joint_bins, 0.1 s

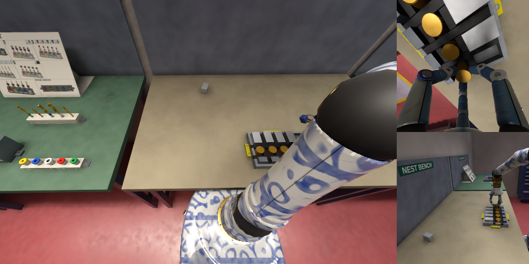R joints 20 7 -33 113 3 63 4, 288 -286 919, -3 1 -100, 52 -85 -2, 26, tips 0 -20 145, 19 11 146, -19 11 146. Torso joints 403. Base. Head 0 55. Camera 12 151 1416, 57 0 -82, 0 -100 0

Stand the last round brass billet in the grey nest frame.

128 128 128 129 128 127 128 21 128 128 128 128 128 128 128 128 128 128 128 128 128 128 128
